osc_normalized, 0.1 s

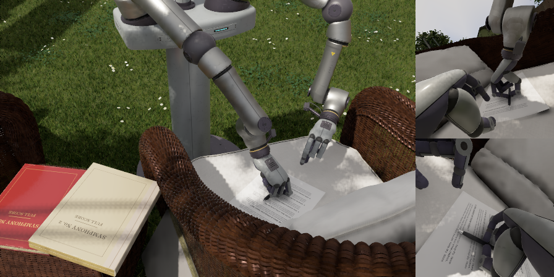R 563 89 374, 0 1 -100, 96 27 0, 0, tips 17 40 113, 24 59 114, 5 32 82, -11 28 72. L 531 218 452, 24 -47 -85, -65 57 -50, 14, tips 16 -26 137, 25 -76 138, 6 -36 99, -11 -30 88. Camera 1296 -434 1307, -73 29 -62, 37 93 -1

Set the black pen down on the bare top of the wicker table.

[-0.002, 0.000, 0.021, 0.000, 0.000, 0.000, 1.00, 0.000, 0.000, 0.000, 0.000, 0.000, 0.000, 0.000, 0.000, 0.000, 0.000, 0.000, 0.000, 0.000, 0.000, 0.000, 0.000, 0.000, 0.000, 0.73, 0.000, 0.000, 0.000, 0.000, 0.000, 0.000, 0.000, 0.000, 0.000, 0.000, 0.000, 0.000]
